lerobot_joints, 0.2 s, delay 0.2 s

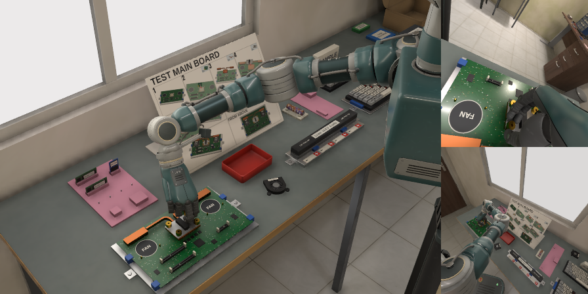R joints 69 5 -83 51 103 -80 -91, 544 92 850, 6 -7 -100, -66 75 -9, 15, tips 15 32 125, 23 61 125, 7 62 125, -10 41 65, -21 39 59. Torso joints 731. Base. Camera 189 948 1802, 23 -75 -63, -96 -29 0
{"j1.pos": 69.2, "j2.pos": 5.4, "j3.pos": -83.2, "j4.pos": 51.4, "j5.pos": 103.1, "j6.pos": -79.7, "j7.pos": -90.7, "grip.pos": 15, "thumb_x.pos": 14.6, "thumb_y.pos": 31.8, "thumb_z.pos": 124.8, "index_x.pos": 23.4, "index_y.pos": 61.3, "index_z.pos": 125.2, "middle_x.pos": 6.5, "middle_y.pos": 62.0, "middle_z.pos": 125.2, "ring_x.pos": -9.7, "ring_y.pos": 40.7, "ring_z.pos": 64.7, "little_x.pos": -21.5, "little_y.pos": 39.1, "little_z.pos": 59.2, "t1.pos": 731.2, "forward.pos": 0.0, "left.pos": 0.0, "turn_left.pos": 0.0}

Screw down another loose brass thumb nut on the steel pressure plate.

{"j1.pos": 67.5, "j2.pos": 10.7, "j3.pos": -82.4, "j4.pos": 60.3, "j5.pos": 99.6, "j6.pos": -70.3, "j7.pos": -73.4, "grip.pos": 0, "thumb_x.pos": 15.3, "thumb_y.pos": 41.1, "thumb_z.pos": 122.3, "index_x.pos": 23.0, "index_y.pos": 57.2, "index_z.pos": 124.8, "middle_x.pos": 6.5, "middle_y.pos": 56.7, "middle_z.pos": 123.8, "ring_x.pos": -9.7, "ring_y.pos": 40.0, "ring_z.pos": 65.0, "little_x.pos": -21.0, "little_y.pos": 39.2, "little_z.pos": 58.9, "t1.pos": 731.0, "forward.pos": 0.0, "left.pos": 0.0, "turn_left.pos": 0.0}
